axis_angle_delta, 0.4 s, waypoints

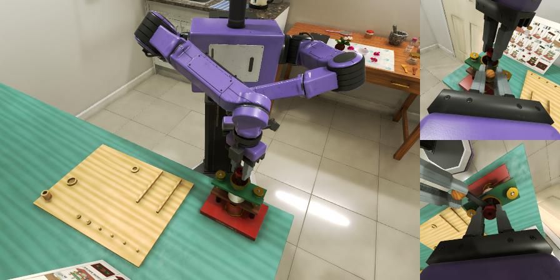R 548 -1 1023, 0 0 -100, 72 69 0, 28. L 476 -1 1015, 94 1 -34, 1 -100 0, 22. Base. Camera 978 -99 1553, -72 1 -69, 0 100 2

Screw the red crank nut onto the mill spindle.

right position: 0.0 -0.1 -0.1; rotation: -0.07 0.03 -1.00 5.4; gripper: 4.3
left position: 0.0 0.0 0.0
base: 0.0 0.0 0.0
